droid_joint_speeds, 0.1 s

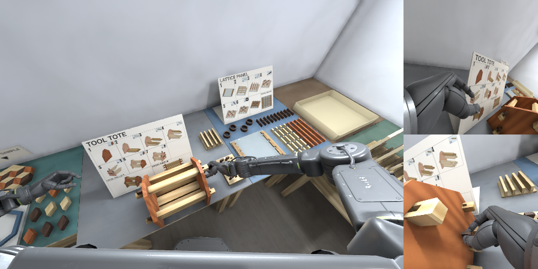R joints 65 34 -119 90 13 3 133, 411 0 86, -43 73 -54, 90 28 -33, 0, tips 13 31 104, 14 46 105, 5 37 55, -8 33 49, -17 32 45. L joints -24 83 -29 66 16 69 124, 331 484 200, 7 -94 -32, -99 -11 9, 8, tips 12 -25 105, 13 -53 105, 5 -36 62, -8 -33 56, -18 -33 50. Torso joints 923. Base. Camera 129 4 737, 63 1 -78, 2 -100 0

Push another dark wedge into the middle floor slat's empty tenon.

[0.05, -0.10, -0.12, -0.20, 0.14, 0.35, 0.18, 1.00, 0.000, 0.000, 0.000, 0.000, 0.000, 0.000, 0.000, 0.000, 0.000, 0.000, 0.000, 0.000, 0.000, 0.000, 0.000, 0.01, 0.00, 0.00, 0.00, -0.01, 0.00, 0.01, 0.91, 0.000, 0.000, 0.000, 0.000, 0.000, 0.000, 0.000, 0.000, 0.000, 0.000, 0.000, 0.000, 0.000, 0.000, 0.000, 0.000, 0.000, 0.000, 0.00]
